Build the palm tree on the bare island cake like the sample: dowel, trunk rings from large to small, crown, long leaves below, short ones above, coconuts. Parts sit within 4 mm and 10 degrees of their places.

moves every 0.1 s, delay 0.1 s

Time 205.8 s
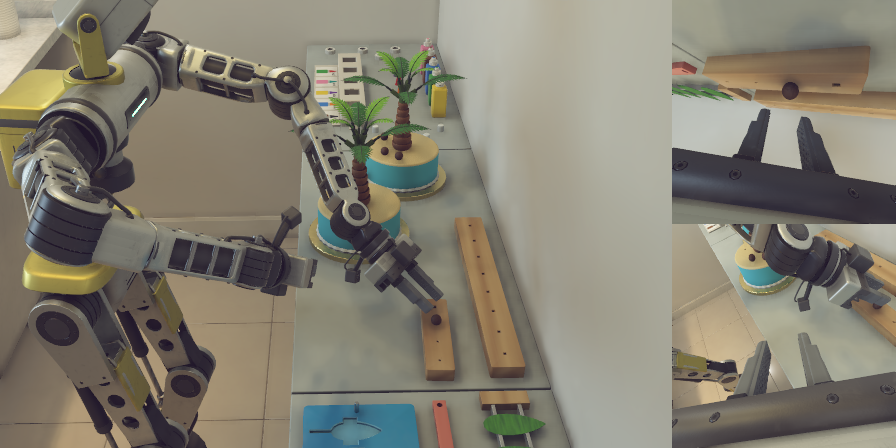C532 R488700539531557576593500462032e422629463 L548728549570557457552500585032e481656625

L504511497e496516498
L505514497
L506513499
L504510498
L501509499
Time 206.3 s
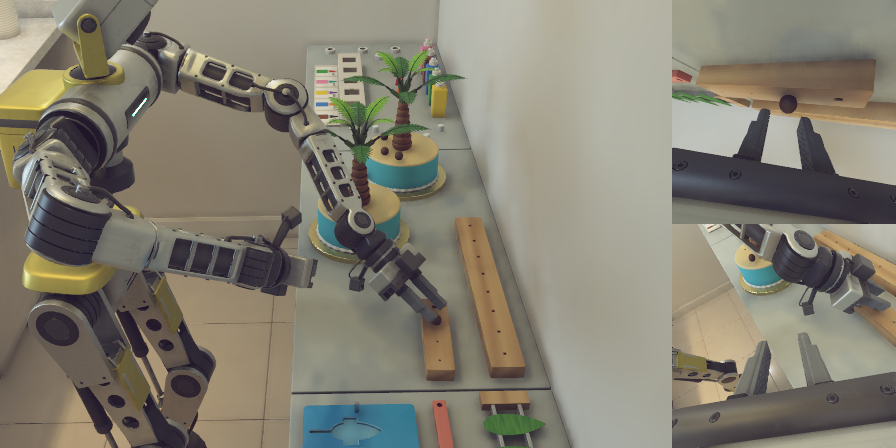C532 R488700539531557576593500462032e422629463 L550733548569557457553500585032e479662623

L500507500
L500506501
hold
L500501500
hold
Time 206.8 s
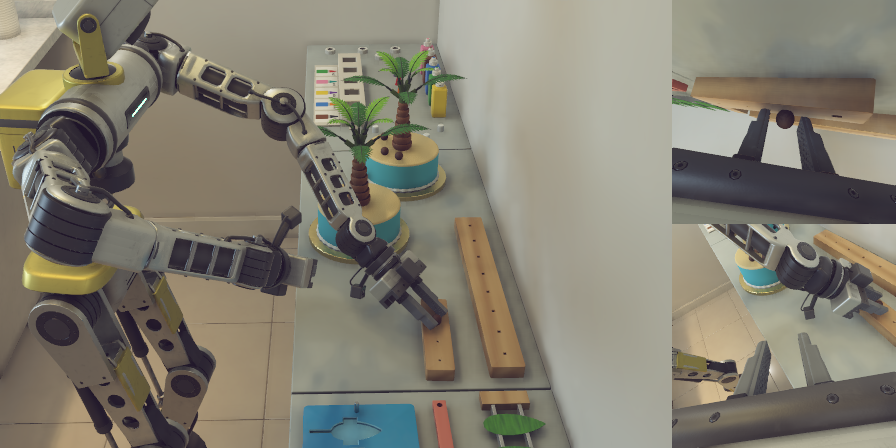C532 R488700539531557576593500462032e422629463 L551737548569557457553500585032e478666621

L500500500500500500486
hold
hold
hold
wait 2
L500492500
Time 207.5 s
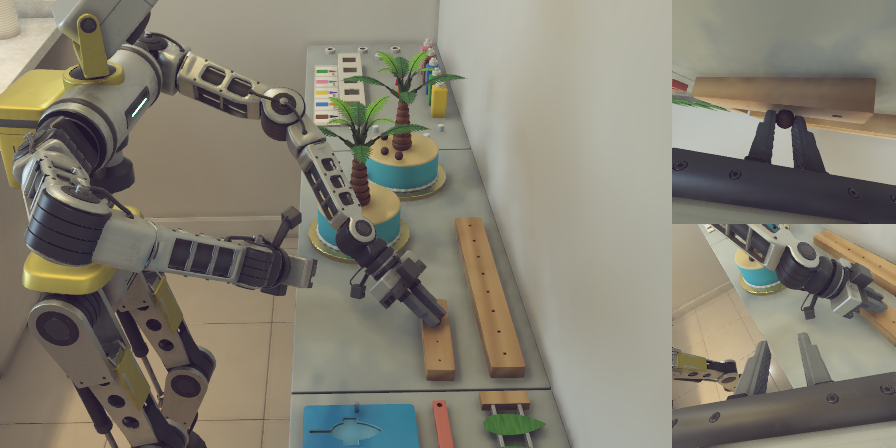C532 R488700539531557576593500462032e422629463 L551737548569557457553500585019e478666621

L500485500
L500480500
L497480499
L485480494500501500500e506480507
L471479490500502500500e506478509
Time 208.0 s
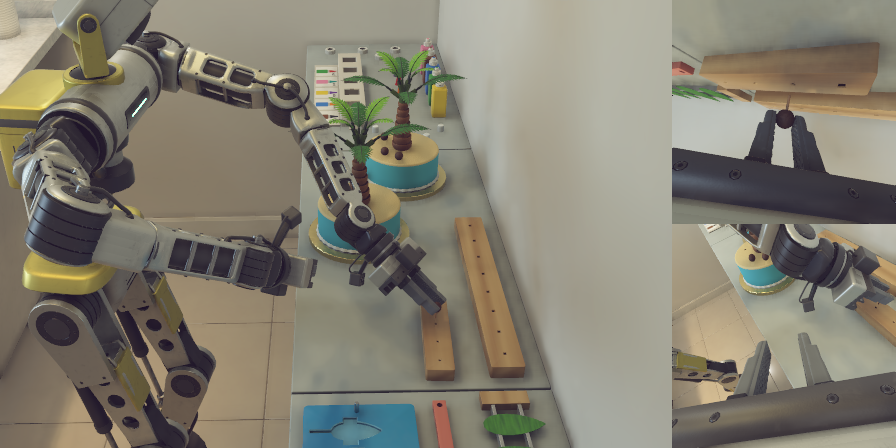C532 R488700539531557576593500462032e422629463 L548727547569557456553500585019e481657625

R500500500 L462470492500503500500e507472514
L460461498500503500500e506465521
L466453510500503500500e504460528
L473449520500503500500e501456534
L478447525500503500500e497456536
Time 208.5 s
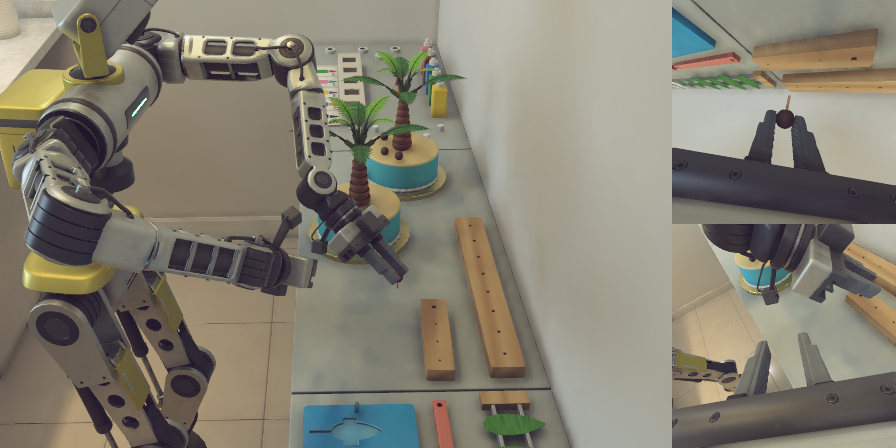C532 R489700539531557576593500462032e422629463 L529705549567557452558500582019e484638638

L478447526500504500500e492456536
L478445526500504500500e486453536
L478446526500503501500e482457535
L479447525500503501500e477458534
L479446525500503500500e472459534
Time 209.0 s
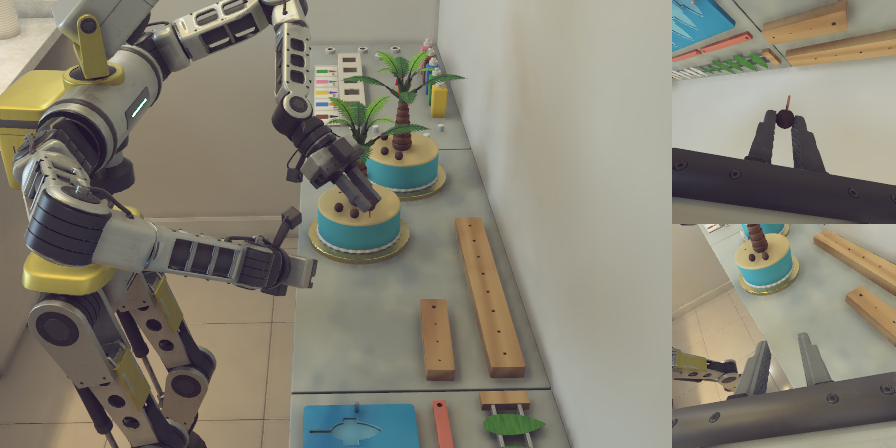C532 R488700539530557576593501462032e422629463 L519679562564557449562500578019e479619653

L480447527500503500500e467462535
L485448530500503500500e463467537
L499455535500503501500e463477538
L511463538500503501500e469493538
L516474532500503500500e481506532
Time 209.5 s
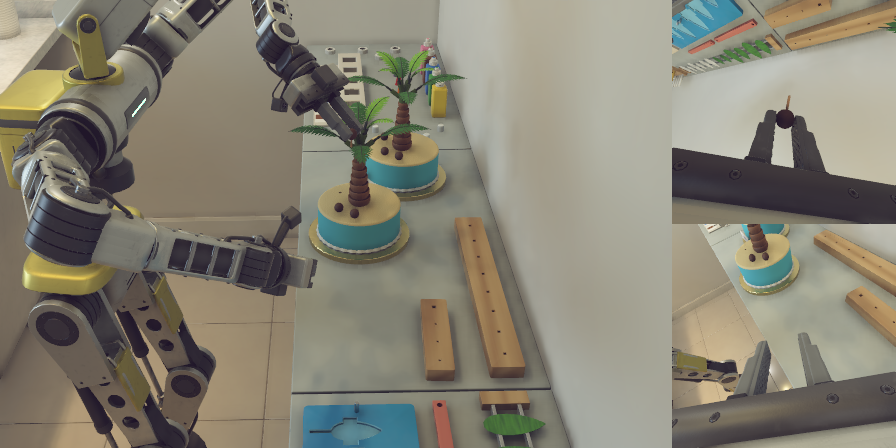C532 R488700539531557576593500462032e422629463 L514652581561557445567500574019e458601677

L513484523
L508493511500501500500
hold
hold
L500500500
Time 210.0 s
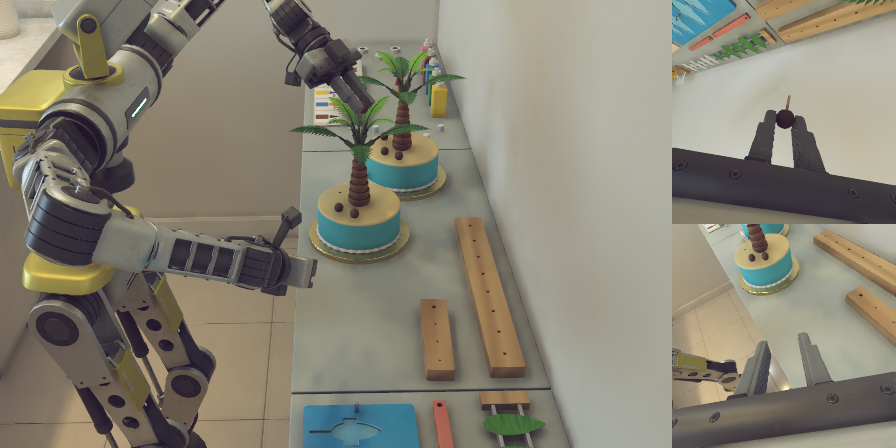C532 R488700539531557576593500462032e422629463 L517647587560557444569500573019e456603683

B500500501
B500500511
B500500528
R500500501 L500500501 B500500546
R500500502 L500500502 B500500555
B500500555
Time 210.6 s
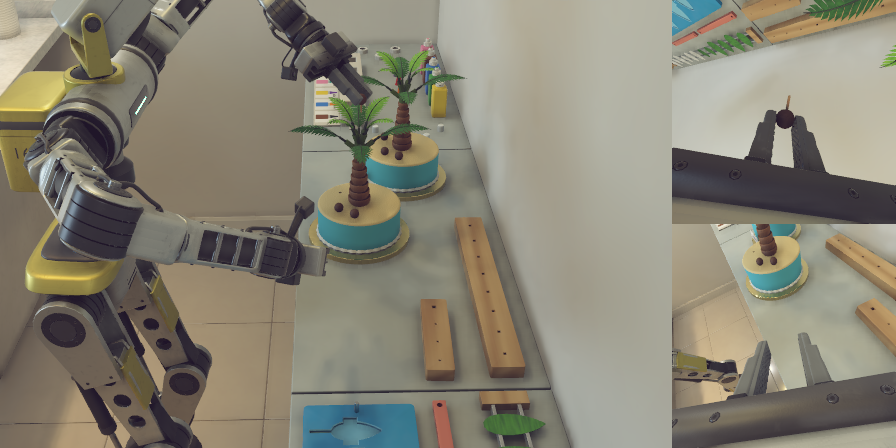C532 R493700549523557579596500472032e431629466 L517647599565557450561500579019e448603688

B500500545
B500500529
R500500499
R500500498 L501500498
hold
